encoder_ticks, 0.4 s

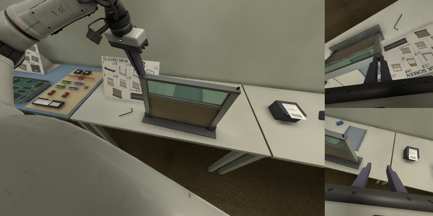R joints -3 123 9 124 -71 37 18, 490 -288 359, 61 25 -75, 38 -93 0, 49. L joints 104 66 -81 111 -87 96 -136, 463 312 328, 27 -3 -96, 3 100 -2, 9. Torso joints 399. Base. Head 28 50. Camera 138 36 584, 57 30 -77, 47 -88 0
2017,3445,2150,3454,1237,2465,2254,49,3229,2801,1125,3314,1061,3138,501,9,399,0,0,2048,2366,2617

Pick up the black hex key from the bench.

2016,3445,2151,3454,1238,2465,2254,49,3227,2801,1123,3314,1061,3138,500,25,399,0,0,2048,2365,2617
